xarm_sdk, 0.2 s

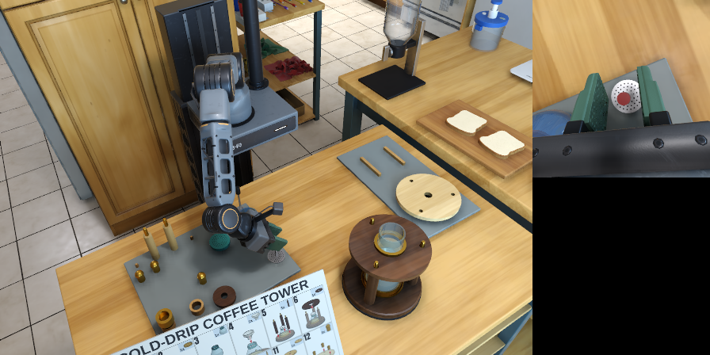R 582 -133 948, 15 69 -71, 98 -21 0, 33. Base. Camera 1201 -455 1837, -65 32 -69, 50 86 -7
arm.set_servo_cartesian([581.7, -133.2, 948.3, 179.7, -44.9, 78.0])
arm.set_gripper_position(299)
base.move(0.0, 0.0, 0.0)

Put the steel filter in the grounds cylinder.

arm.set_servo_cartesian([581.9, -133.2, 948.1, 179.7, -44.9, 78.5])
arm.set_gripper_position(0)
